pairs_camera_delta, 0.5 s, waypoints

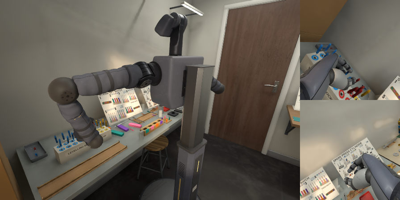R 238 -229 1434, -89 45 -3, -18 -31 93, 5, tips 15 32 125, 15 61 125, 7 43 74, -10 40 66, -21 39 59. L -404 165 855, -15 -16 98, 99 -7 14, 6, tips 15 -32 125, 16 -62 126, 6 -44 74, -10 -40 66, -22 -39 59. Base. Camera 603, 1 -95 -32

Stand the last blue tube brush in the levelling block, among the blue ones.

R: position x=+0 y=+0 z=+0 grip=+1 thumb thumb_x=+0 thumb_y=+0 thumb_z=+0 index index_x=+0 index_y=+0 index_z=+0 middle middle_x=+0 middle_y=+0 middle_z=+0 ring ring_x=+0 ring_y=+0 ring_z=+0 little little_x=+0 little_y=+0 little_z=+0 | L: position x=-1 y=-63 z=+29 rotation rx=-21.1 ry=+15.0 rz=+12.6 grip=+1 thumb thumb_x=+0 thumb_y=+0 thumb_z=+0 index index_x=-1 index_y=+0 index_z=+0 middle middle_x=+0 middle_y=+0 middle_z=-1 ring ring_x=+0 ring_y=+0 ring_z=+0 little little_x=+0 little_y=+0 little_z=+0
